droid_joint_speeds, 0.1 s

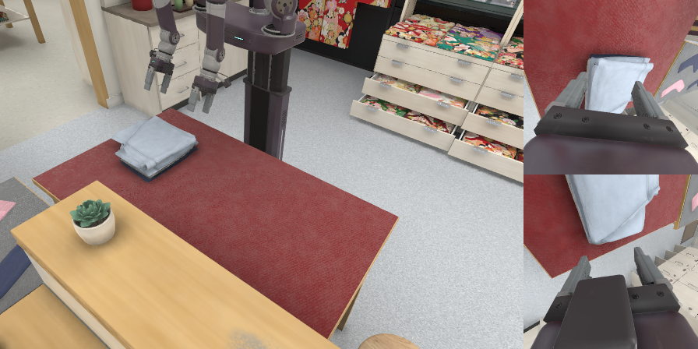R joints 6 18 82 87 -8 -37 -91, 371 -206 190, 50 2 -87, 87 3 50, 80. L joints -37 16 85 75 -135 26 84, 361 47 189, 47 3 -88, 88 4 47, 80. Torso joints 943. Base. Camera 1181 976 907, -61 -45 -65, -62 78 5

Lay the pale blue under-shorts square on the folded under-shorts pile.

[-0.07, -0.43, -0.27, 0.37, 0.00, 0.39, 0.08, 0.00, 0.15, -0.31, -0.41, 0.48, 0.27, -0.28, -0.40, 0.00, 0.000, 0.000, 0.000, 0.00]
